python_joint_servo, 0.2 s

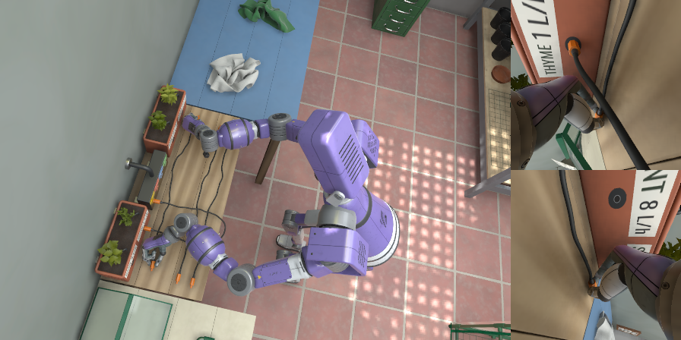R joints 75 26 -51 70 -10 -82 22, 648 -329 14, -6 -76 -65, 100 -8 0, 3, tips 15 33 124, 16 57 126, 7 44 69, -10 40 61. L joints 81 26 -63 70 -4 -85 29, 647 300 13, -6 77 -64, -100 -7 0, 4, tips 15 -30 124, 16 -55 125, 6 -44 68, -10 -40 60. Torso joints 397. Base. Camera 417 487 1541, -4 -39 -92, -97 -21 13
right.servo_j([1.314, 0.453, -0.890, 1.220, -0.172, -1.423, 0.388])
right.gripper.move(0.003)
right.move_thumb(0.015, 0.033, 0.124)
right.move_index(0.016, 0.057, 0.126)
right.move_middle(0.007, 0.044, 0.069)
right.move_ring(-0.010, 0.040, 0.061)
left.servo_j([1.409, 0.453, -1.096, 1.217, -0.064, -1.478, 0.502])
left.gripper.move(0.004)
left.move_thumb(0.015, -0.030, 0.124)
left.move_index(0.016, -0.055, 0.125)
left.move_middle(0.006, -0.044, 0.068)
left.move_ring(-0.010, -0.040, 0.060)
torso.move(0.397)
base.move(0.000, 0.000, 0.000)

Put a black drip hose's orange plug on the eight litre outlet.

right.servo_j([1.316, 0.459, -0.887, 1.241, -0.168, -1.438, 0.380])
right.gripper.move(0.000)
right.move_thumb(0.017, 0.053, 0.117)
right.move_index(0.019, 0.038, 0.118)
right.move_middle(0.007, 0.044, 0.066)
right.move_ring(-0.010, 0.040, 0.058)
left.servo_j([1.415, 0.463, -1.099, 1.239, -0.055, -1.493, 0.498])
left.gripper.move(0.000)
left.move_thumb(0.018, -0.050, 0.118)
left.move_index(0.020, -0.037, 0.117)
left.move_middle(0.006, -0.044, 0.065)
left.move_ring(-0.010, -0.041, 0.057)
